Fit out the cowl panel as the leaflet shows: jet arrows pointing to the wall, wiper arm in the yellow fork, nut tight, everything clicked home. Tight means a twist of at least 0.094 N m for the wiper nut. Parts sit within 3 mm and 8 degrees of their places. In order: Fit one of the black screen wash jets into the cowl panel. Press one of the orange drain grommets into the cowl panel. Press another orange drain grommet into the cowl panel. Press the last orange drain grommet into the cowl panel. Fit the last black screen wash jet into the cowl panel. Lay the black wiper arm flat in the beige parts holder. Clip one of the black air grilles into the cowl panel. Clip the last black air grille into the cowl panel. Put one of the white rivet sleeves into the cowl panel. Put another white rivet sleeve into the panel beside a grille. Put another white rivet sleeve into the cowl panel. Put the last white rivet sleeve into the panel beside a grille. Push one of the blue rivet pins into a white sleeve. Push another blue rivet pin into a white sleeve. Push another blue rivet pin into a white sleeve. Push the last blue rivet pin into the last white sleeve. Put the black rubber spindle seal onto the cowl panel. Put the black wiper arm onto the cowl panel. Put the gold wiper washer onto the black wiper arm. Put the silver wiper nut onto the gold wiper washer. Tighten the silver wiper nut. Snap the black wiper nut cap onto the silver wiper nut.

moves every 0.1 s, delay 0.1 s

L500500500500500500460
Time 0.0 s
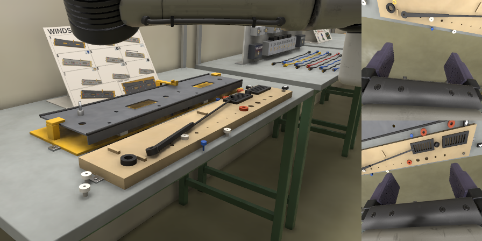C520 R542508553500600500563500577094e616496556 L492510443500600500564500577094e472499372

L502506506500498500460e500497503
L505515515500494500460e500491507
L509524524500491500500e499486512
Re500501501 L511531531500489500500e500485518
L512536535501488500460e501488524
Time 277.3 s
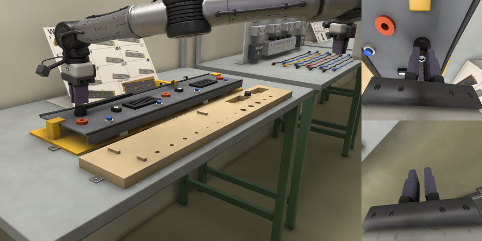C520 R659549589500600500590500544013e740507586 L430570477500600500450500587012e503508443

L500501501500556500500
L500501501500556500500
L500501501500556500500
L500501501500557500500
L500501501500557500500
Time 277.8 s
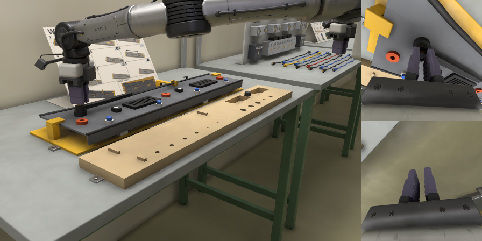C520 R659549589500600500590500544013e740508586 L430570477500600500547500588012e503508443

L500501501500556500500e499498502
L500501501500556500500
L500501501500556500500
L500501501500556500500
L500501501500556500500
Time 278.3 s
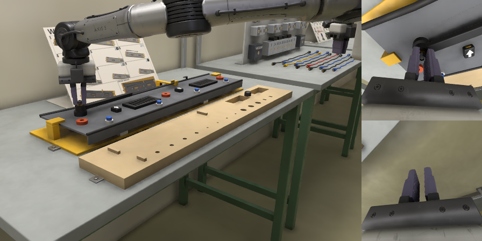C520 R659549589500600500590500544013e740508586 L430570477500600500600500507012e503508443

L500501501500556500500
L500501501500556500500
L500501501500556500500e500498501
L500501501500556500500
L500501501500556500500
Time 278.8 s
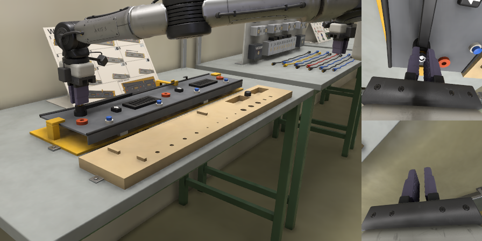C520 R659549589500600500590500544013e740508586 L430570477500600500568500426012e503508444

L500501501500553500515
L500501501500534500509
hold
L500500500500502500500
L500500500500497500500
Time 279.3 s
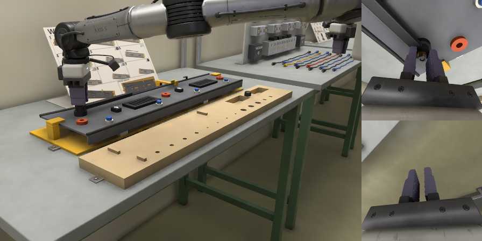C520 R659549589500600500590500544013e740508586 L430570477500600500504500400025e503508444

L500500500500478500500
L500500500500457500500
L500500500500446500500
L500500500500444500500e501497500
L500500500500445500500
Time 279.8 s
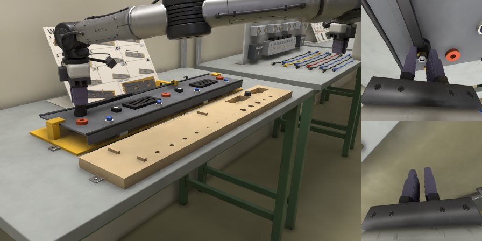C520 R659549590500600500590500544013e740508586 L430570477500600500552500415021e503508444

L500499500500445500500
L500500500500444500500
L500500500500444500500
L500500500500444500500
L500500500500445500500
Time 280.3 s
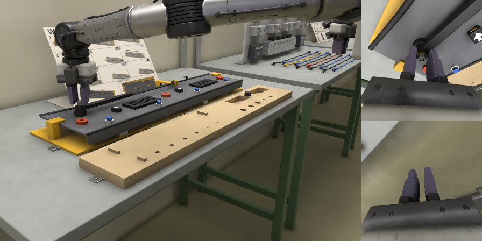C520 R659549589500600500590500544013e740507586 L430570477500600500600500498021e503508444

L501500500500445500500e499497499
L501500500500444500500
L500500500500444500500
L499500499500444500500
L500500500500444500500
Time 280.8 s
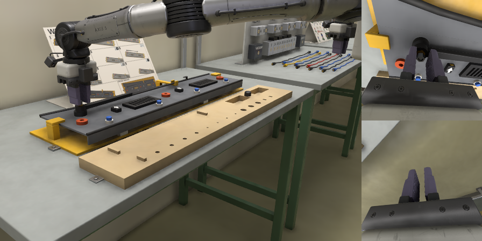C520 R659549589500600500590500544013e740507586 L430570477500600500546500589021e503508444

L500500500500445500500
L500500500500445500500e499498501
L500500500500444500500
L500500500500444500500
L500500500500444500500
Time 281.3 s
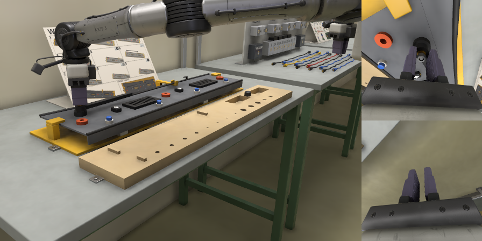C520 R659549589500600500590500544013e740508586 L430570477500600500459500591021e503507444

L500500500500445500500
L500500500500445500500
L500500500500444500500e500498500
L500500500500444500500
L500500500500445500500
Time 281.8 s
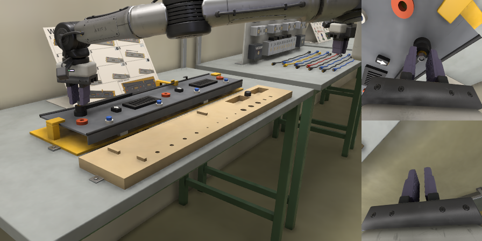C520 R659549589500600500590500544013e740508586 L430570477500600500400500504021e503507444

L500500500500448500500
L500500500500467500500
L500500500500487500500
hold
L500500500500500501479
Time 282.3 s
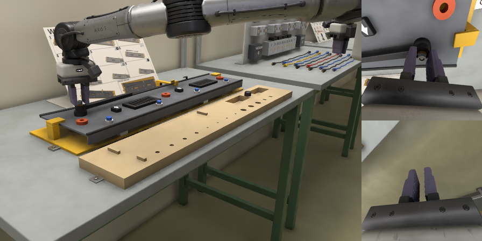C520 R659549589500600500590500544013e740508586 L430570477500600500415500447021e503508444

hold
hold
L500500500
hold
hold
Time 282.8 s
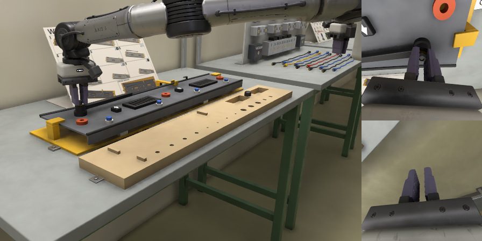C520 R659549589500600500590500544013e740508586 L430570477500600500415500447012e503507443

hold
hold
L500500501500523499500
L500500501500545499500e501498503
L500500500500555500500
L500500500500555500500
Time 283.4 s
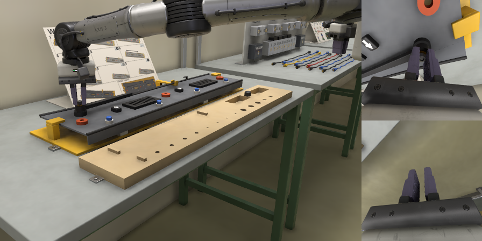C520 R659549589500600500590500544013e740508586 L430570477500600500400500495012e503507444

L500500500500555500500
L500500501500556500500
L500500501500556500500
L500500501500556500500
L500500500500556500500e500496500
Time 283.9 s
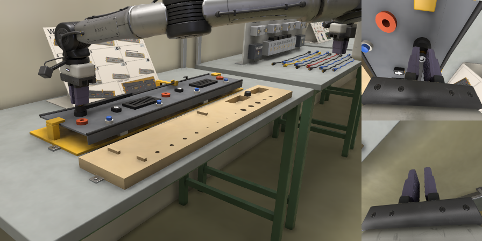C520 R659549589500600500590500544013e740508586 L430570477500600500442500582012e503508443

L500500501500556500500
L500500501500555500500
L500500501500555500500
L500500501500556500500
L500500501500556500500
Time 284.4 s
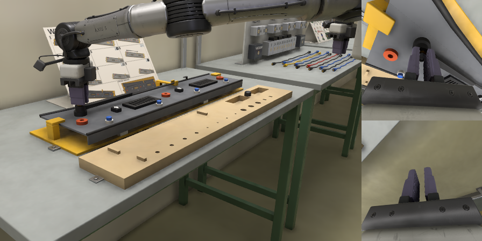C520 R659549589500600500590500544013e740507586 L430570477500600500538500593012e503507443

L500500501500556500500
L500500501500556500500
L500500501500556500500
L500500501500556500500
L500500501500555500500e498497502
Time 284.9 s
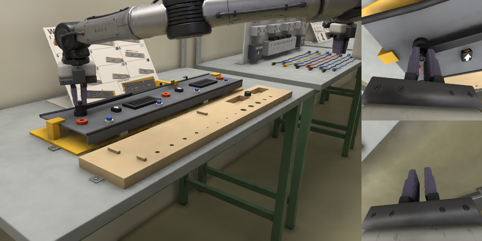C520 R659549589500600500590500544013e740507586 L430570477500600500599500517012e503508443

L500500501500556500500
L500500501500556500500
L500500501500556500500
L500500501500555500500
L500500501500555500500
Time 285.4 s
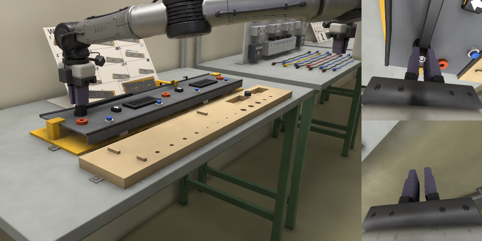C520 R659549589500600500590500544013e740508586 L430570477500600500574500433012e503508443

L501500501500556500500
L501500501500553500514
L501500501500533500509
L501500501500513500500
hold
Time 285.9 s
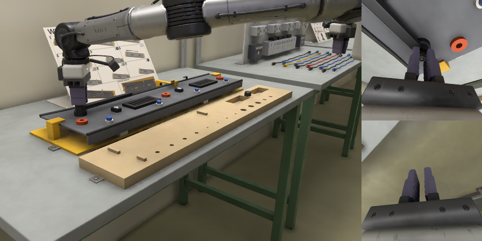C520 R659549589500600500590500544013e740508586 L430570477500600500503500400012e503508443

hold
hold
L499500499500496500500
L499500499500477500500e499497502
L500500500500457500500
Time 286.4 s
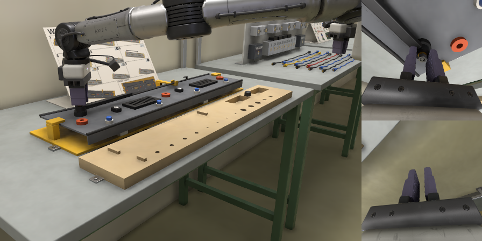C520 R659549589500600500590500544013e740508586 L430570477500600500516500401021e503508444

L500499500500447500500
L500500500500444500500
L500500500500444500500
L500500500500444500500
L500500500500445500500
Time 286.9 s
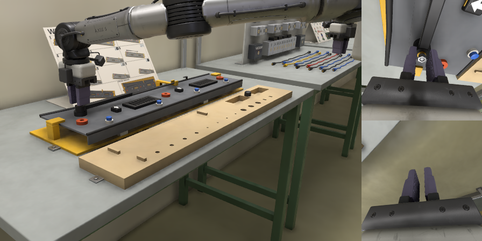C520 R659549589500600500590500544013e740508586 L430570477500600500591500459021e503508444

L500500500500444500500e500497501
L500500500500444500500
L500500500500444500500
L501501500500445500500
L501500500500445500500
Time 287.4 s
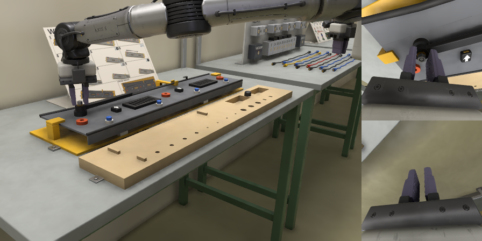C520 R659549589500600500590500544013e740507586 L430570477500600500584500555021e503508444

L500500500500444500500
L499500500500444500500
L500500500500444500500e500497500
L500500500500444500500
L500499500500444500500
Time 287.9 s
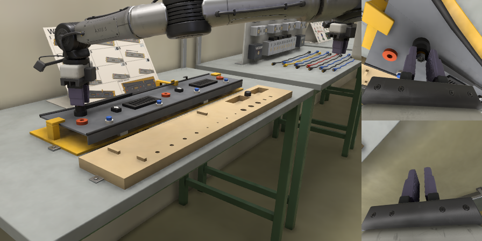C520 R659549590500600500590500544013e740508586 L430570477500600500508500600021e503508444

L500500500500445500500
L500500500500445500500
L500500500500444500500
L500500500500444500500
L500500500500444500500e500497500
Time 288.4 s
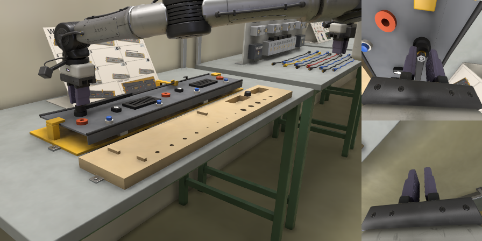C520 R659549590500600500590500544013e740508586 L430570477501600500414500552021e503508444

L500500500500445501500
L500500500500444501500
L500500500500444500500
L500500500500448500500
L500500500500467500500
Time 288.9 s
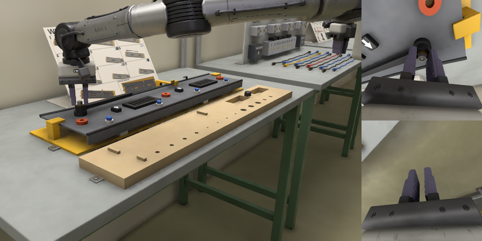C520 R659549589500600500590500544013e740507586 L430570477500600500410500457021e503508444

hold
L500500500500498500500
L500500500500500500479
hold
hold
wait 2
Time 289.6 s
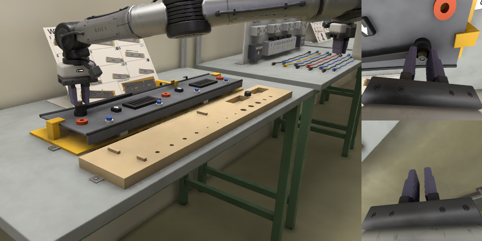C520 R659549589500600500590500544013e740507586 L430570477500600500415500447018e503508444

hold
hold
hold
L501500500500522500500
L501500500500545500500
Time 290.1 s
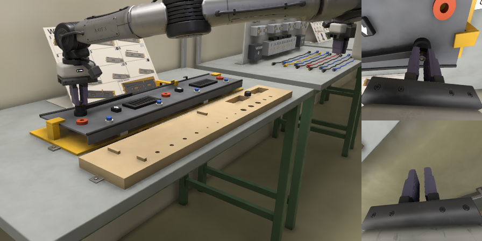C520 R659549589500600500590500544013e740507586 L430570477500600500414500449012e503508444

L501500500500555500500e499497500
L500500500500556500500
L500500500500556500500
L500500500500556500500
L500500500500556500500
